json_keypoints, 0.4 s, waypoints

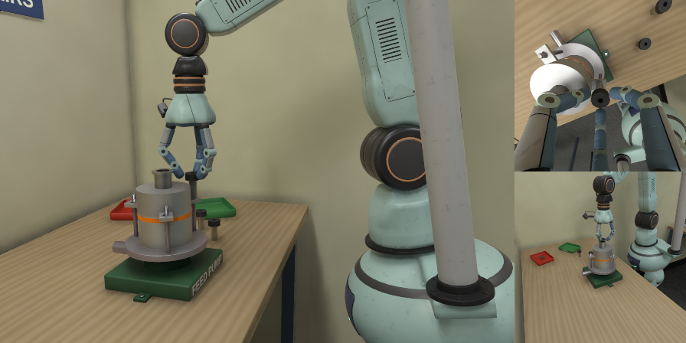R 346 94 198, -1 0 -100, -84 -54 0, 33, tips 0 -25 146, 22 12 147, -20 13 146. Base. Camera 26 799 356, 25 -95 -20, -97 -26 0
{"arm": {"points": [347.0, 94.0, 318.5, 368.5, 108.3, 198.4, 324.0, 80.1, 198.6], "thumb": [0.0, -24.6, 146.1], "index": [21.5, 11.7, 146.5], "middle": [-20.4, 12.5, 145.8]}, "base": [0.0, 0.0, 0.000]}

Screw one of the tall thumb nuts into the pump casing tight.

{"arm": {"points": [346.5, 94.4, 323.8, 350.1, 122.7, 203.7, 342.0, 65.2, 203.9], "thumb": [0.0, -27.5, 146.6], "index": [24.1, 14.1, 147.0], "middle": [-22.9, 13.5, 146.3]}, "base": [-0.1, 0.2, 0.001]}
